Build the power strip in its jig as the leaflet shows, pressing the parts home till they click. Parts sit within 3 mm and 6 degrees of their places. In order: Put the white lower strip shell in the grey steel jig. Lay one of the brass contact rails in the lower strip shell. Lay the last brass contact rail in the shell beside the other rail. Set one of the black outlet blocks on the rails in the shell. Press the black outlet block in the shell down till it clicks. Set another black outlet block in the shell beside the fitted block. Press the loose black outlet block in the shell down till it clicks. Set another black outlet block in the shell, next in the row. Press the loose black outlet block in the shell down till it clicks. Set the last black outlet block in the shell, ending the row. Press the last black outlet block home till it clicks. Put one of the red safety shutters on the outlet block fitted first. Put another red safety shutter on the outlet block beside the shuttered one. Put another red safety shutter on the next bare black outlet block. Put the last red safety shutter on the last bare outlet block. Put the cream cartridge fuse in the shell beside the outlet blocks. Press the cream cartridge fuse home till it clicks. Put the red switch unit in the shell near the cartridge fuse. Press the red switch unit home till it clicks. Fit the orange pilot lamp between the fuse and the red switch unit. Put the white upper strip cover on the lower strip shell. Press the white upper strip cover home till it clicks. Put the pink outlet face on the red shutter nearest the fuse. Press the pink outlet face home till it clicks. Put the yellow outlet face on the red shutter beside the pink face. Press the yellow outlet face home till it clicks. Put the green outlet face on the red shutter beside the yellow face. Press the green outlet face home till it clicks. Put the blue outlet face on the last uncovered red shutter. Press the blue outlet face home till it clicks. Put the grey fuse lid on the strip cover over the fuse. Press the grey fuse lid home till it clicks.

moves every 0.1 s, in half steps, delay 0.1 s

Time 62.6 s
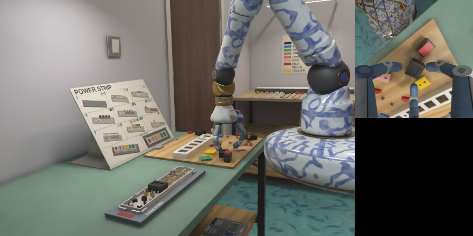C511 R539579510500600500400500509055t500465637i530518637m469518637e563452467

R502514500
R502518502
R500516502
R500514500
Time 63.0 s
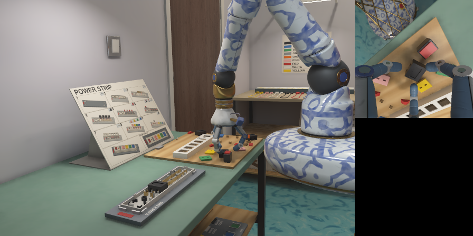C511 R539582511500600500400500509055t500465637i530518637m469518637e561453468

R500512500
hold
R500502500
hold
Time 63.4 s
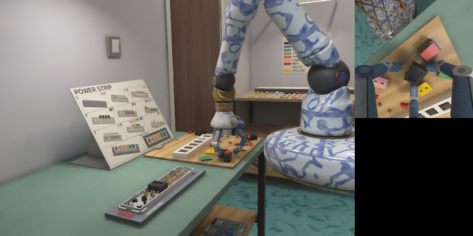C511 R539584511500600500400500509055t500465637i530518637m469518637e559454470

Rt500505496i496498496m504498496
hold
Ri496498497m504498497
Ri497498499m503498499
Ri501500500m499500500
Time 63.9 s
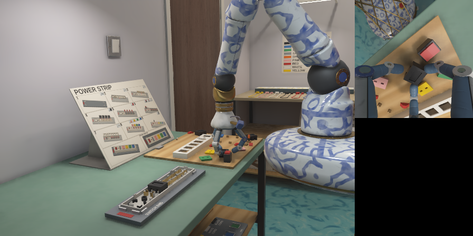C511 R539584511500600500400500509046t500469633i527516633m473516633e559454470

Rt500501500
Rt500502500m499501500
Rt500503500
Rt500503500
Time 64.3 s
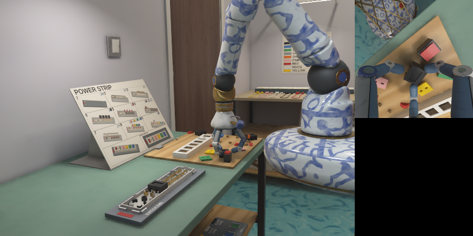C511 R539584511500600500400500509046t500471633i528516633m472516633e559454470

Rt500506500
hold
Rt500505500
Rt500503500
